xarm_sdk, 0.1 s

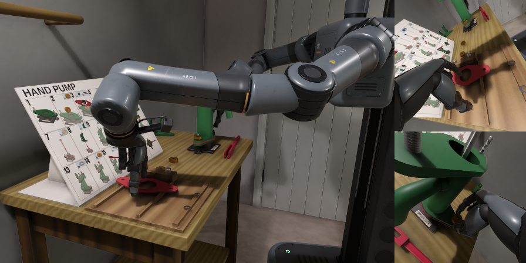R 490 -59 68, -3 7 -100, 100 4 -3, 12, tips 17 26 123, 25 66 125, 6 45 64, -13 42 57. L 610 428 46, 0 0 -100, -22 98 0, 49, tips 17 -2 124, 28 -91 125, 6 -44 75, -13 -40 67. Base. Camera 395 1017 326, 13 -96 -26, -99 -14 1
right.set_servo_cartesian([490.3, -58.9, 67.8, -178.3, -4.3, 92.2])
right.set_gripper_position(110)
right.move_thumb(16.7, 26.5, 123.4)
right.move_index(25.2, 66.0, 125.0)
right.move_middle(5.6, 44.7, 63.6)
right.move_ring(-13.5, 42.3, 56.9)
left.set_servo_cartesian([610.2, 428.4, 45.7, 179.8, 0.1, -167.5])
left.set_gripper_position(433)
left.move_thumb(16.9, -1.9, 123.6)
left.move_index(27.6, -90.7, 124.9)
left.move_middle(5.6, -44.0, 74.5)
left.move_ring(-13.1, -40.4, 66.5)
base.move(0.0, 0.0, 0.0)

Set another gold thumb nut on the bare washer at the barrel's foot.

right.set_servo_cartesian([490.4, -58.7, 64.3, -178.3, -4.3, 92.2])
right.set_gripper_position(0)
right.move_thumb(17.7, 31.6, 122.4)
right.move_index(25.2, 61.1, 123.9)
right.move_middle(5.6, 44.7, 63.5)
right.move_ring(-13.3, 41.9, 57.1)
left.set_servo_cartesian([610.0, 428.7, 45.7, 179.7, 0.1, -167.5])
left.move_thumb(17.0, -2.0, 123.6)
left.move_index(28.1, -90.8, 124.9)
left.move_middle(5.6, -44.0, 74.6)
left.move_ring(-13.1, -40.4, 66.6)
